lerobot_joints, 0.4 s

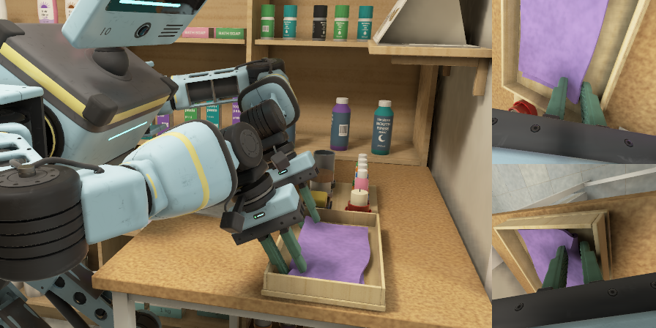R joints 124 51 -87 121 -114 79 -19, 546 -198 34, 46 7 -89, -89 0 -46, 19. L joints 136 18 -100 106 -111 75 1, 552 5 34, 47 -9 -88, -88 0 -47, 19. Torso joints 273. Base. Camera 620 -892 397, -20 94 -27, 98 22 2
{"right_j1.pos": 124.2, "right_j2.pos": 51.1, "right_j3.pos": -86.9, "right_j4.pos": 121.3, "right_j5.pos": -113.9, "right_j6.pos": 79.1, "right_j7.pos": -18.8, "right_grip.pos": 17, "left_j1.pos": 136.0, "left_j2.pos": 18.0, "left_j3.pos": -100.4, "left_j4.pos": 106.3, "left_j5.pos": -110.9, "left_j6.pos": 74.6, "left_j7.pos": 1.5, "left_grip.pos": 17, "t1.pos": 272.6, "forward.pos": 0.0, "left.pos": 0.0, "turn_left.pos": 0.0}

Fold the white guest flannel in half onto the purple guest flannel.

{"right_j1.pos": 127.1, "right_j2.pos": 51.9, "right_j3.pos": -85.9, "right_j4.pos": 122.9, "right_j5.pos": -109.8, "right_j6.pos": 81.1, "right_j7.pos": -18.6, "right_grip.pos": 20, "left_j1.pos": 138.0, "left_j2.pos": 18.3, "left_j3.pos": -98.3, "left_j4.pos": 108.1, "left_j5.pos": -107.9, "left_j6.pos": 77.0, "left_j7.pos": 1.8, "left_grip.pos": 20, "t1.pos": 274.6, "forward.pos": 0.0, "left.pos": 0.0, "turn_left.pos": 0.0}
